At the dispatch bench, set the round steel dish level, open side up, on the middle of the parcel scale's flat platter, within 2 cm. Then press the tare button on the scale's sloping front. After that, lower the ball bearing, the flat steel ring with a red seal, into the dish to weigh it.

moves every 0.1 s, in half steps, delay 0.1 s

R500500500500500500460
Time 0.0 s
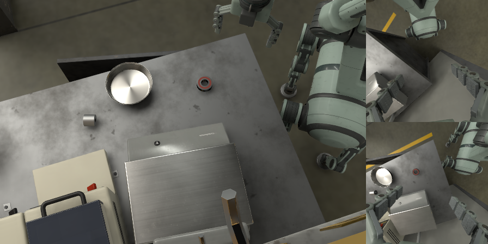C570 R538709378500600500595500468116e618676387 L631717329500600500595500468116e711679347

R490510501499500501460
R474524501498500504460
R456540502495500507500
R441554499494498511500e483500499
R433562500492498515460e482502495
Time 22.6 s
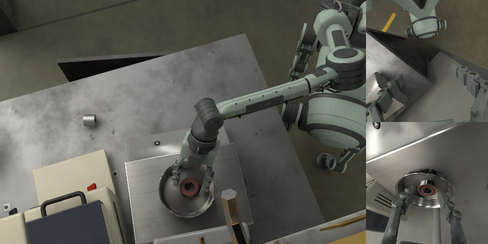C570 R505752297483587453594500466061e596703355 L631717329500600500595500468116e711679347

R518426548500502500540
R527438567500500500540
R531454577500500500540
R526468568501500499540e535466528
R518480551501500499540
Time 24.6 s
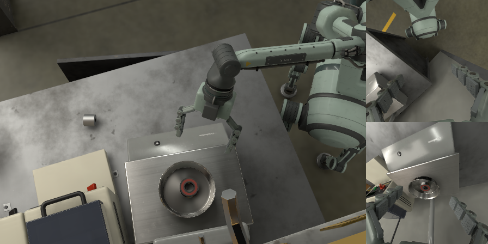C570 R513734318483587453594500465116e607692363 L631717329500600500595500468116e711679347

done
